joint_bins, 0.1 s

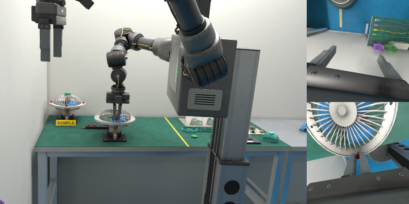R joints 102 48 -122 139 -69 -12 79, 353 -308 941, 0 0 -100, -99 -12 0, 11. L joints -30 147 39 89 -84 47 126, 497 392 1292, 0 0 -100, 0 100 0, 110. Torso joints 789. Base. Camera 300 1204 1368, -8 -97 -22, -100 6 7

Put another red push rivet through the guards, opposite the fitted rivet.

127 128 128 127 128 127 127 1 128 128 128 128 128 128 128 255 128 128 128 128
